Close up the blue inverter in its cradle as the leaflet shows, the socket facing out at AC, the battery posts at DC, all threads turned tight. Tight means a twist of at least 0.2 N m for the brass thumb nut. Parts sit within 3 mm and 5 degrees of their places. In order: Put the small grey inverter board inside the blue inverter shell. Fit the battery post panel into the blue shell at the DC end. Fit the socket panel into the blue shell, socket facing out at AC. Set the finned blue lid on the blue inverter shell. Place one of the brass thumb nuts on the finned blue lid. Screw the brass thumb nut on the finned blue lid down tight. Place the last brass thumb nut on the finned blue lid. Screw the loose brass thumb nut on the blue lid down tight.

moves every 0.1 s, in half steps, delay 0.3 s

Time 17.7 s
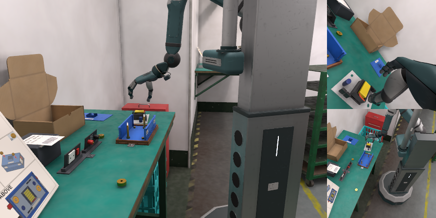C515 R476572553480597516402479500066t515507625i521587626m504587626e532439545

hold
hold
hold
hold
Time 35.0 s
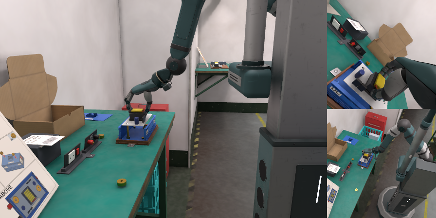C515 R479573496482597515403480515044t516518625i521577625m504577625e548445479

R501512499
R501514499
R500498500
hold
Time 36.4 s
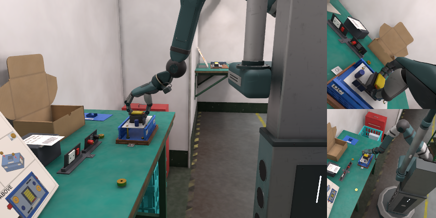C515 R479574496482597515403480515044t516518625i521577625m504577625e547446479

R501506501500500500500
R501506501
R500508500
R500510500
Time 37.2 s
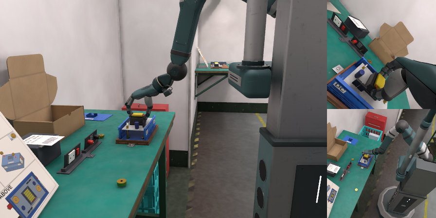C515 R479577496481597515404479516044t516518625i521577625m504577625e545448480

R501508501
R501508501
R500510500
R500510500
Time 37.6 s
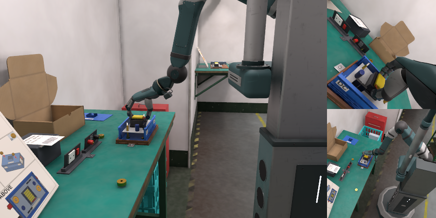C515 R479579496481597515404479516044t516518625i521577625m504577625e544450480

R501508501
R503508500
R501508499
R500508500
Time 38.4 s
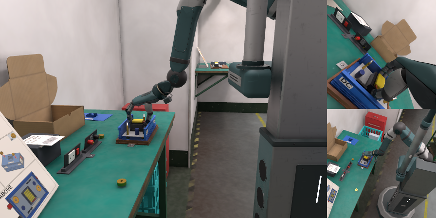C515 R479583496481597515404479516044t515518625i521577625m504577625e542453481

hold
hold
hold
hold
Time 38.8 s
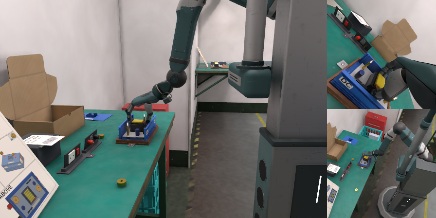C515 R479584496482597515403479516044t515518625i521577625m504577625e542453481

R503500500
R503502500
R503506500499502501500
R503510500
hold
R501506499
hold
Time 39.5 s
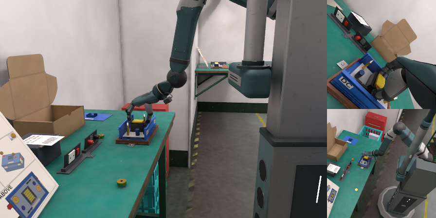C515 R479584496481597514404479516044t515518625i521577625m504577625e542454481

hold
R500498500
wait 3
R500500500500500500500t503522495i500488498m500492498
Rt501510498i500495499m500496499
Rt500499500i500501500m500501500
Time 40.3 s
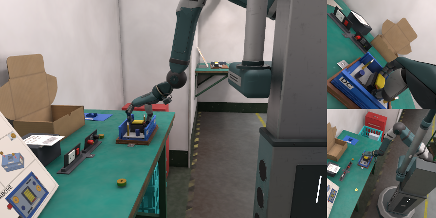C515 R479584496482597514404479516044t515518625i521576625m504577625e541454481

Rt500497500i500503500m500503500
Rt500497500i500503500m500503500
hold
Ri500499500m500498500
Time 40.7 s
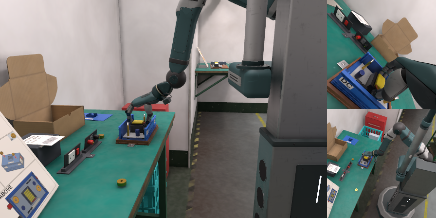C515 R479584496482597514403480516045t515517625i521577625m504578625e541454481

hold
Rt500498499m500498500
Rt500497499
hold
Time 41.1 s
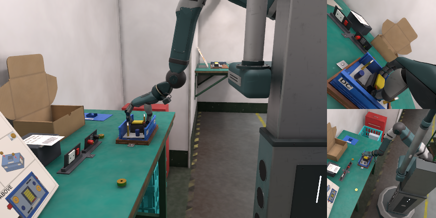C515 R478584496482597514403480516048t515516625i521579625m504579625e541454481

R504496499
R506488497501500501500
R506472497t500497500
R506454497
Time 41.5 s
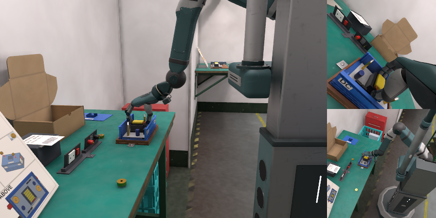C515 R478584496482597514403480516048t515515625i521578625m504578625e541454481

R504436499499500501500t500498500
R504422496497502503500t500501500
R522426482491506505500i500501500
R543438467483512508500t500502500m500501500
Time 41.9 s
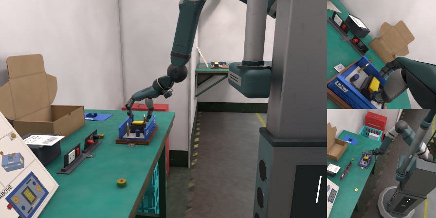C515 R479577496481597514404479516051t515513624i521578625m504578625e544449480

R552458462480514508500
R550480463480514508500
R542492469483512508500
R529494475487508504500
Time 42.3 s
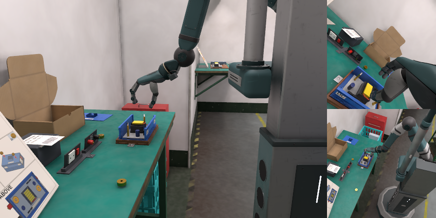C515 R485562491477597507406476524050t515514624i521579625m504579625e555436476

R516498485493504501500
R507500493
R501500499
R500500500500500500500
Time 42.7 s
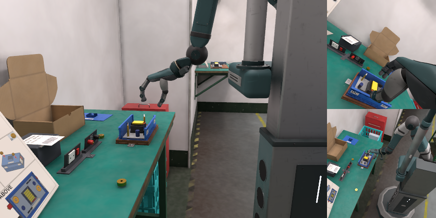C515 R493560485473596498409475534050t515514624i521579625m504579625e559432473

hold
B504500503
B512500511
B523500523
R500500503 B533501535
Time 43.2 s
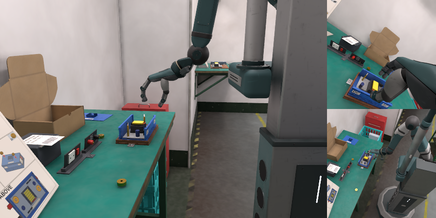C515 R494560484473596498409475534050t515514624i521579625m504579625e559432473

B543502545
R499500499 B551503551
B558503556
B562504560
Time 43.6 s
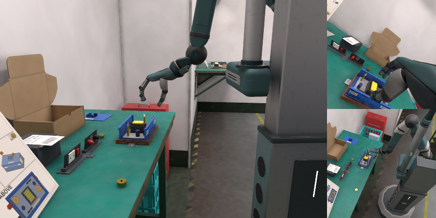C515 R492560487473596496408475529050t515514624i521579625m504579625e558432479

B565504563
B567505564
B566504562
B563504558
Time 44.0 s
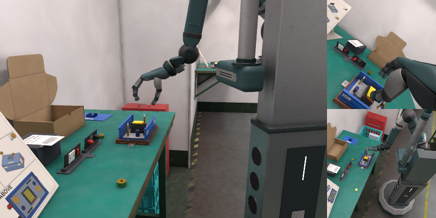C515 R486560491474596492404475514050t515514624i521579625m504579625e552432494

B558504554
B552503548
B544502539
B535502531
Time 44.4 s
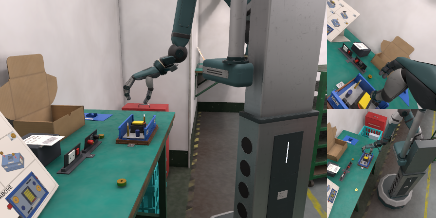C515 R478560495476596487403475495050t515514624i521579625m504579625e542432511

B524502523
R501500499 B513501511
R501500501
hold
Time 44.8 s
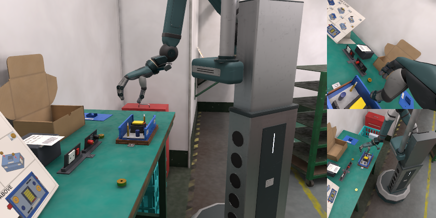C515 R472560497478596484405475483050t515514624i521579625m504579625e534432521

hold
hold
hold
R489504488494502500500t500511500i500490500m500490500 B500500500
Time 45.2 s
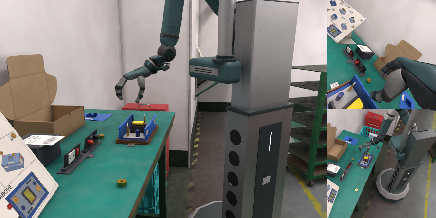C515 R471560498478596484405475481050t515514624i521579625m504579625e532432523

R477506475490504498500t500504500i500498500m500499500
R464510462486506497500t501511498i500494499m500497499
R455514452480510497500t500504500i500496500m500495500
R448516442476512495500i500496500m500496500
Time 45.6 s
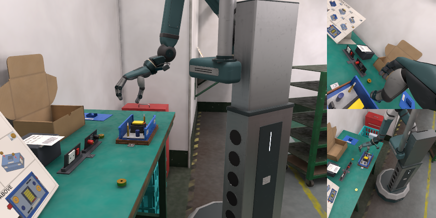C515 R470560497478596482405475482046t515516624i521577625m504577625e531433522

R442518436473512495500t500501501i500497501m500496501
R441518435473512495500t500501500i500499500m499500500
R441520435473512495500t501510498i500494499m500496499
R442520439473514495500t500502500i500498500m500497500
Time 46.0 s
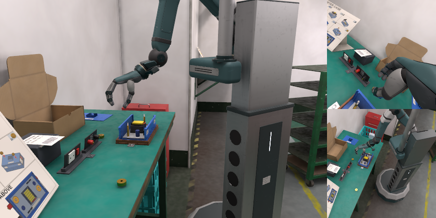C515 R460563486480593470403476492032t515524624i521570625m504571625e526439518

R445522442475512494500t500506499i500496500m500497500
R456530454479510495500t499497501i500502501m500501501
R468536467484508498500i500501500m500499500
R483536483492504500500
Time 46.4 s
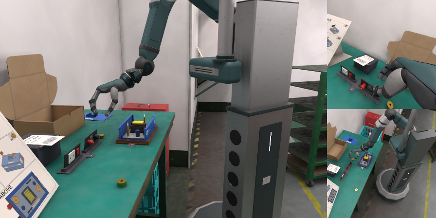C515 R447567471480587454402481506023t516530624i521566625m504568625e519449512

R494530494t500498500m500499500
R500516500
R501506501
hold
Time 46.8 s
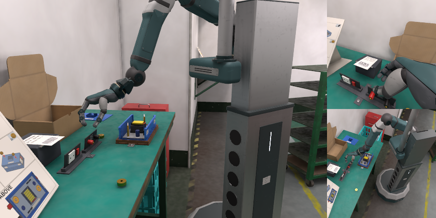C515 R440574463480582446402485513025t515527624i521567625m504567625e515459507

hold
R499512501499502499500
R499526501496504498500
R499530501
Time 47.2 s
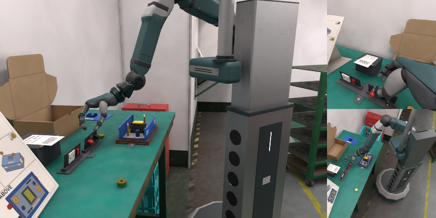C515 R440577463480581446402485513026t515526624i521567625m504567625e514461507

R500526500497502500500
R501524501
R501520501
R500512500
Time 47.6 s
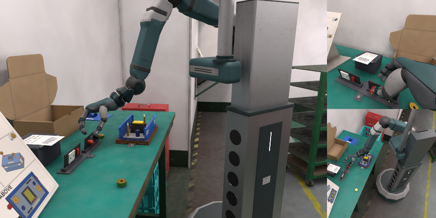C515 R440582463480580444402486515026t515526624i521567625m504567625e512465506

R500504500
hold
hold
Rt500505500i500496500m500495500
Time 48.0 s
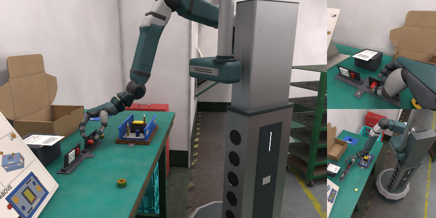C515 R440585463479580444402486516026t515526624i521567625m504567625e511468506

hold
Ri500496500m500495500
Rt500504500i500496500m500495500
Ri500496500m500495500
Rt500504500i500496500m500495500
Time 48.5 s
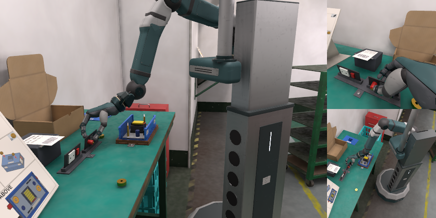C515 R440585463479580444402486516018t515530624i521564625m504563625e511468506

Rt500504500i500496500m500495500
Rt500504500i500496500m500499500
Rt500504500i500496500
Rt500504500i500495500
